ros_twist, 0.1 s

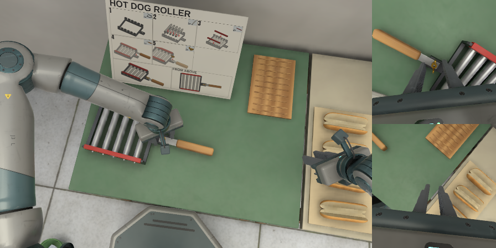R 432 -415 1000, 30 17 -94, 50 -87 0, 24. L 466 26 880, 0 0 -100, -50 86 0, 46. Base. Camera 208 -88 1911, 29 4 -96, 13 -99 -1

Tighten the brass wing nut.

right_twist: {linear: {x: 0.000, y: 0.000, z: 0.000}, angular: {x: 0.00, y: 0.00, z: 0.00}}
right_gripper: {position: 0.024}
left_twist: {linear: {x: 0.003, y: 0.004, z: -0.002}, angular: {x: 0.00, y: 0.00, z: 2.12}}
left_gripper: {position: 0.046}
cmd_vel: {linear: {x: 0.000, y: 0.000}, angular: {z: 0.00}}
